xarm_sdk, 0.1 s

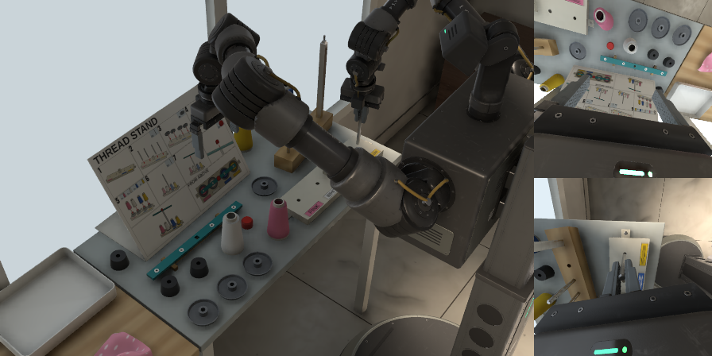R 451 -216 136, 5 -17 -98, -97 -25 0, 9. L 545 274 320, 0 0 -100, 0 100 0, 110. Camera -302 1138 1309, 46 -57 -68, -78 -63 0
right.set_servo_cartesian([451.1, -216.4, 135.9, -179.9, -10.2, -75.7])
right.set_gripper_position(69)
left.set_servo_cartesian([544.7, 274.0, 319.6, -180.0, 0.0, -180.0])
left.set_gripper_position(850)

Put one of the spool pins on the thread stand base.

right.set_servo_cartesian([450.4, -216.5, 130.7, -179.9, -10.2, -75.7])
right.set_gripper_position(2)
left.set_servo_cartesian([545.0, 273.9, 319.4, -180.0, 0.0, -180.0])
